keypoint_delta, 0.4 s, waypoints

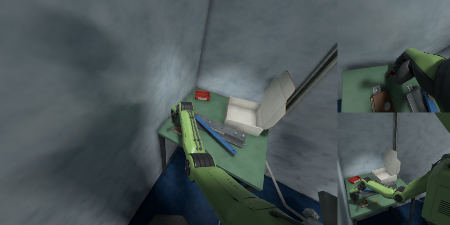R 37 624 562, -3 100 3, -25 -4 97, 6, tips 15 35 124, 21 59 126, 4 53 125, -12 51 122. Base. Head 1 45. Camera 676, 0 71 70, 100 0 0

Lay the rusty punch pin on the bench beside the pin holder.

R519515511501499504503501492t501505499i500493498m500500500r500501500 B500500500
